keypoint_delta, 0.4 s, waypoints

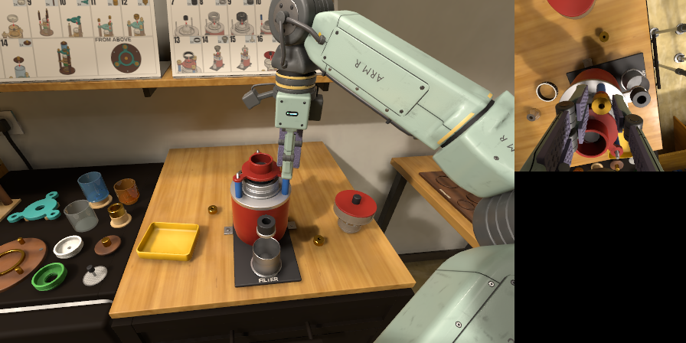R 60 268 406, 0 100 0, -17 0 -99, 30. Base. Head -1 35. Camera 475, 0 58 82, 100 0 0

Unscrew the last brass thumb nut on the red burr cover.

R499499499534500470467500531 B500500500 E500500
